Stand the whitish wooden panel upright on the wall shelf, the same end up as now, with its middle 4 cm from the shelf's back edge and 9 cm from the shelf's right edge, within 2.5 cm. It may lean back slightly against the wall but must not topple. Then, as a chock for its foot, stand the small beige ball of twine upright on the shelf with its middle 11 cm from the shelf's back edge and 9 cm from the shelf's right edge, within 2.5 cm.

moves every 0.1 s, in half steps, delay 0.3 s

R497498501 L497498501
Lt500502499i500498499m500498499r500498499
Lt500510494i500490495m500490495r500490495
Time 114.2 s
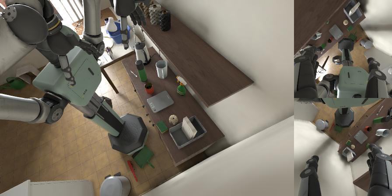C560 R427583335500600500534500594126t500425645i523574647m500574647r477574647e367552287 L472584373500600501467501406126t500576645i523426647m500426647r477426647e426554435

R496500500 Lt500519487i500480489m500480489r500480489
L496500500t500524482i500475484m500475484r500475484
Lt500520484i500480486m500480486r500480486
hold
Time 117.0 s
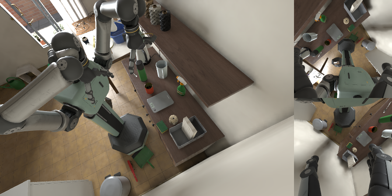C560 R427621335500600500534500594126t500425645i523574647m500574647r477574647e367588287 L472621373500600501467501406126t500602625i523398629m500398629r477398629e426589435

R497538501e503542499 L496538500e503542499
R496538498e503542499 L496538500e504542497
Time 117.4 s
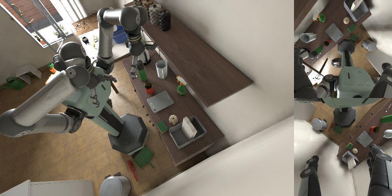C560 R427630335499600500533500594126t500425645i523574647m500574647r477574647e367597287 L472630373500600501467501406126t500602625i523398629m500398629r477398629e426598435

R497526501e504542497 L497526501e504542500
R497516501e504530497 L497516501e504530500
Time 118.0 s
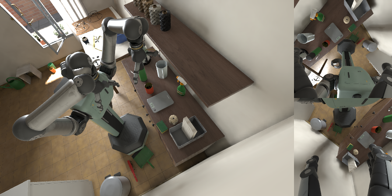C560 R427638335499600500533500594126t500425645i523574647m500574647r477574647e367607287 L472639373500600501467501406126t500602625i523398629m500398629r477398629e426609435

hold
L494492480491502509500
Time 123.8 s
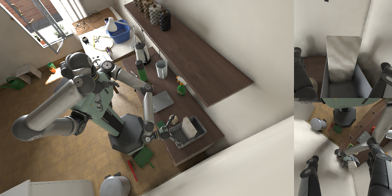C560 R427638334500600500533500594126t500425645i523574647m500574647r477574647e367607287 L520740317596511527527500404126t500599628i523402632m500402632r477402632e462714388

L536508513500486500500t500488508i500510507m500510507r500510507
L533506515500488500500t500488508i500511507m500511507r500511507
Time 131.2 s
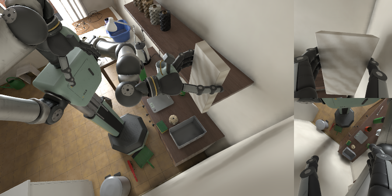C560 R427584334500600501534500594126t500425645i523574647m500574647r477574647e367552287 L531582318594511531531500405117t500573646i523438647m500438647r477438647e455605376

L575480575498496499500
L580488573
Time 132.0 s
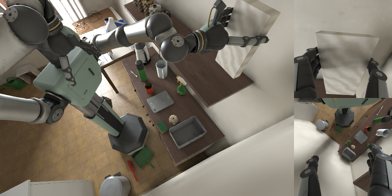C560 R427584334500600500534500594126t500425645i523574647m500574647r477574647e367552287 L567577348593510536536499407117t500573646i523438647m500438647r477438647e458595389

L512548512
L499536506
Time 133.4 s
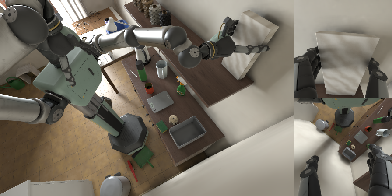C560 R427584334500600500534500594126t500425645i523574647m500574647r477574647e367552287 L576593355592509537537500407122t500577644i523438647m500438647r477438647e465602396

Lt500506496i500491500m500491500r500491500
Lt500510493i500486497m500486497r500486497
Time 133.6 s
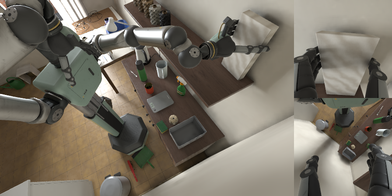C560 R427584334500600500534500594126t500425645i523574647m500574647r477574647e367552287 L576593355592509537537500407122t500577644i523437647m500437647r477437647e465602396

Lt500508495
Lt500504498i500493498m500493498r500493498
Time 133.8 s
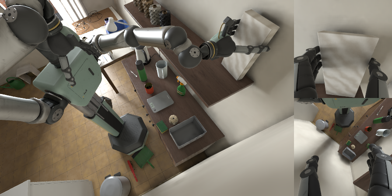C560 R427584334500600500534500594126t500425645i523574647m500574647r477574647e367552287 L576593355592509537537499407126t500578643i523433647m500433647r477433647e465602396

Lt500500501
L494500504t500498502
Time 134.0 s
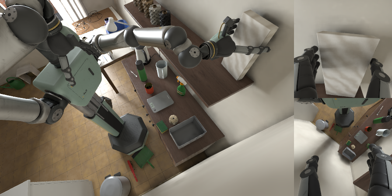C560 R427584334500600500533500594126t500425645i523574647m500574647r477574647e367552287 L576593355592509537537499407126t500584640i523425645m500425645r477425645e465602396

Lt500497502
Lt500497502
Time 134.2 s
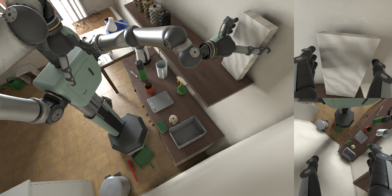C560 R427584334500600500533500594126t500425645i523574647m500574647r477574647e367552287 L576593355592509537537499407126t500585639i523422644m500422644r477422644e465602396

Lt500497502
Lt500497502
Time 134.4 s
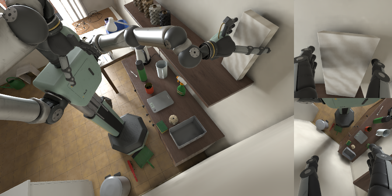C560 R427584334500600500534500594126t500425645i523574647m500574647r477574647e367552287 L576593355592509537537499407126t500584641i523422644m500422644r477422644e465603396

Lt500498501
hold
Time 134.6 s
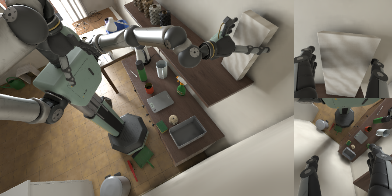C560 R427584334500600500534500594126t500425645i523574647m500574647r477574647e367552287 L576593355592509537537499407126t500582642i523422644m500422644r477422644e465603396

Lt500499500
hold
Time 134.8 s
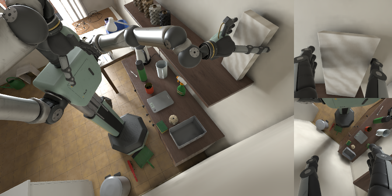C560 R427584334500600500534500594126t500425645i523574647m500574647r477574647e367552287 L576593355592509537537499407126t500581642i523422644m500422644r477422644e465603396

hold
L477496493
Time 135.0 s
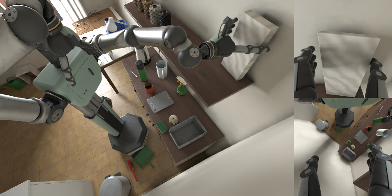C560 R427584334500600500534500594126t500425645i523574647m500574647r477574647e367552287 L576593355592509537537499407126t500580643i523422644m500422644r477422644e465603396

L457494484
L443492475
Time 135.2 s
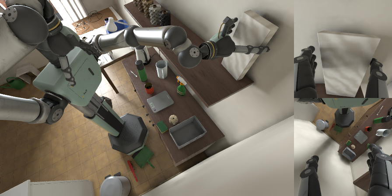C560 R427584334500600500534500594126t500425645i523574647m500574647r477574647e367552287 L576593355592509537537499407126t500580643i523422644m500422644r477422644e465603396

L438494468499504502500
L435502445499514502500
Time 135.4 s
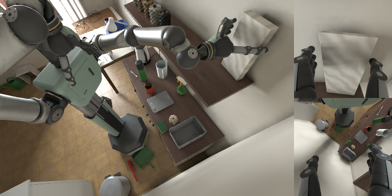C560 R427584334499600500534500594126t500425645i523574647m500574647r477574647e367552287 L572593353593509537537499407126t500580643i523422644m500422644r477422644e466602397

L439510429500524500500
L441518419500532500500
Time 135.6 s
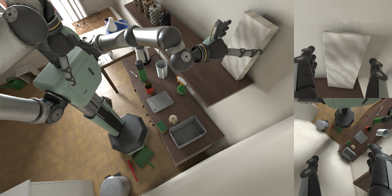C560 R427584334500600500534500594126t500425645i523574647m500574647r477574647e367552287 L565592349593510535535499407126t500580643i523422644m500422644r477422644e465603396

L443522415500536500500e514526513
L444530418500536500500
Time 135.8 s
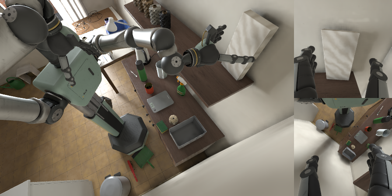C560 R427584334500600500534500594126t500425645i523574647m500574647r477574647e367552287 L559593341596510527527499404126t500580643i523422644m500422644r477422644e466604396

L443536420500536500500
L441544423501534498500
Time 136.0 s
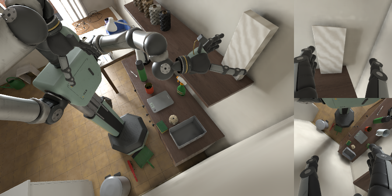C560 R427584334500600501534500594126t500425645i523574647m500574647r477574647e367552287 L553596331599510514514499401126t500580643i523422644m500422644r477422644e468607397

L440550430499532497500
L437562437499528497500
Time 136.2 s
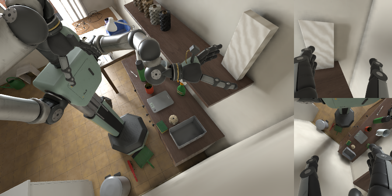C560 R427584334500600500533500594126t500425645i523574647m500574647r477574647e367552287 L547600322600510500500499400126t500580642i523422644m500422644r477422644e469610399

L435566449499522497500
L434576458499518497500
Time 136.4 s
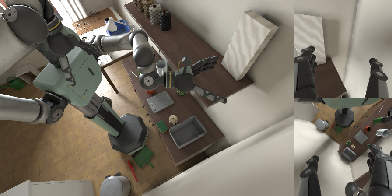C560 R427584334500600501533500594126t500425645i523574647m500574647r477574647e367552287 L540606313599508488488499401126t500580642i523422644m500422644r477422644e470612400

L435582469501512498500
L437588483500508500500
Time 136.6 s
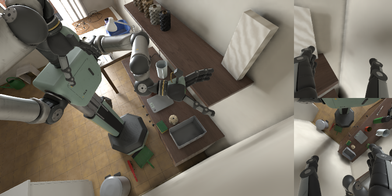C560 R427584334500600501534500594126t500425645i523574647m500574647r477574647e367552287 L533613307598507479479499402126t500580642i523422644m500422644r477422644e471615401

L439592493500506500500
L446594507501504503500
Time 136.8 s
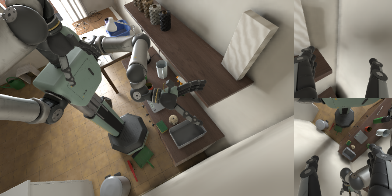C560 R427584334500600501534500594126t500425645i523574647m500574647r477574647e367552287 L526622303596506474474500403126t500580642i523422644m500422644r477422644e472620400

L453594520502502505500
L464594534503500508500
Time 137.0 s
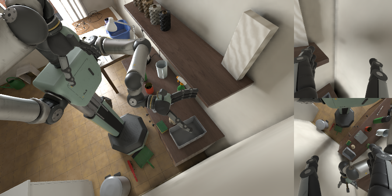C560 R427584334500600501534500594126t500425645i523574647m500574647r477574647e367552287 L520633302596507472472499404126t500580642i523422644m500422644r477422644e472627400

L470596545504500511500e502584538
L482592558504500515500
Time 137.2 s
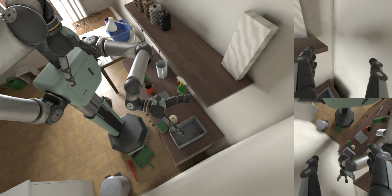C560 R427584334500600501534500594126t500425645i523574647m500574647r477574647e367552287 L515643303595509471471499404126t500580642i523422644m500422644r477422644e473636400

L491588566507500519500
L500580571506500520500
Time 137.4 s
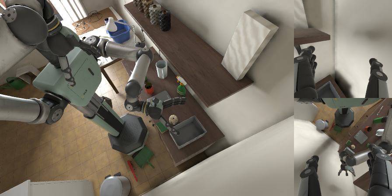C560 R427584334500600501534500594126t500425645i523574647m500574647r477574647e367552287 L511654308595513471471500404126t500580642i523422644m500422644r477422644e473646404

L506580576507500523500
L510576578508500526500
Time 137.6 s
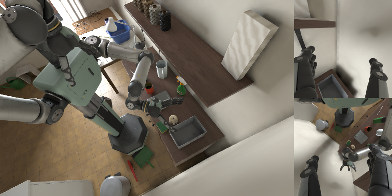C560 R427584334500600501534500594126t500425645i523574647m500574647r477574647e367552287 L511664315594520471471500404126t500580642i523422644m500422644r477422644e472655411

L511574580508500526500e480560579
L512572578509500524500e479548576
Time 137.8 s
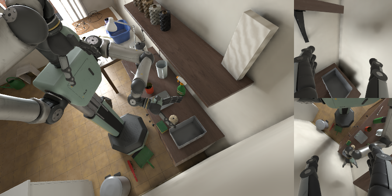C560 R427584334500600501534500594126t500425645i523574647m500574647r477574647e367552287 L511673323592529472471499404126t500580642i523422644m500422644r477422644e471663418

L512574578509500524500e479534568
L509576575509500524500e484518566
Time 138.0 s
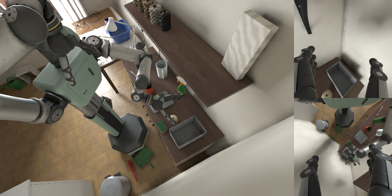C560 R427584334500600501534500594126t500425645i523574647m500574647r477574647e367552287 L513682331588539473471499404126t500580642i523422644m500422644r477422644e469670427

L503578568507500523500
L493586561506500520500
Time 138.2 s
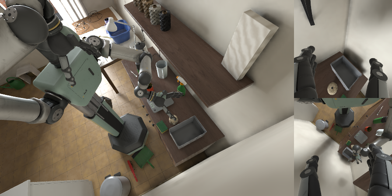C560 R427584335500600500533500594126t500425645i523574647m500574647r477574647e367552287 L514691340584547474470500404126t500580642i523422644m500422644r477422644e466674434

L483592550505500518500
L472594535505500513500
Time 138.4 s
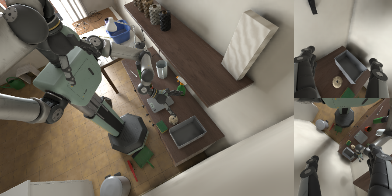C560 R427584335500600500534500594126t500425645i523574647m500574647r477574647e367552287 L515700348580555475470500404126t500580642i523422644m500422644r477422644e465675442

L463596522503500508500
L457602511502500505500
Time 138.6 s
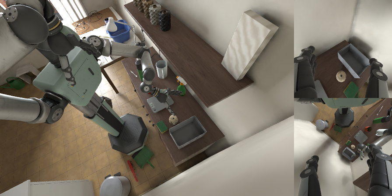C560 R427584335500600500534500594126t500425645i523574647m500574647r477574647e367552287 L513710353576561476470499404126t500580642i523422644m500422644r477422644e464673449

L459598503
L464602496
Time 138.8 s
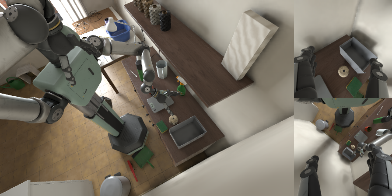C560 R427584335500600500534500594126t500425645i523574647m500574647r477574647e367552287 L510722356573564477471500404126t500580642i523422644m500422644r477422644e463672453

L471606495498500499500
L486598496499500497500
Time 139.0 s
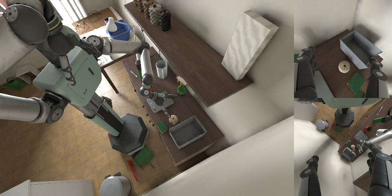C560 R427584335500600500534500594126t500425645i523574647m500574647r477574647e367552287 L505732356573565478471500404126t500580642i523422644m500422644r477422644e465669454

L496590498
L502568501
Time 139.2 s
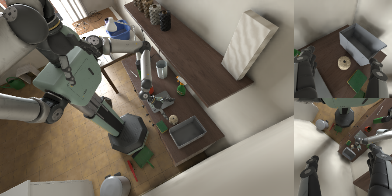C560 R427584335500600500534500594126t500425645i523574647m500574647r477574647e367552287 L502744356573564477471500404126t500580642i523422644m500422644r477422644e468666449

L501546503
L499522502
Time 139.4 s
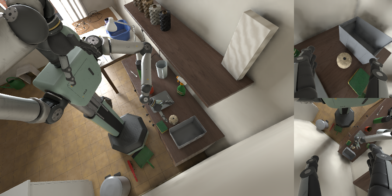C560 R427584334500600500533500594126t500425645i523574647m500574647r477574647e367552287 L503754356574564478471500404126t500580642i523422644m500422644r477422644e469666443

hold
hold
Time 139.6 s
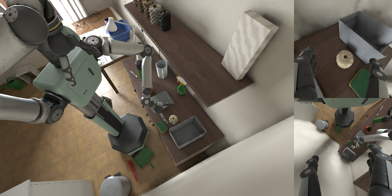C560 R427584334499600500533500594126t500425645i523574647m500574647r477574647e367552287 L503760356574564478471500404126t500580642i523422644m500422644r477422644e469667440

hold
hold
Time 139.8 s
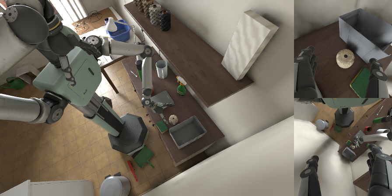C560 R427584335500600500534500594126t500425645i523574647m500574647r477574647e367552287 L503761356574564477471500404126t500580642i523422644m500422644r477422644e469667439

hold
L501498498
hold
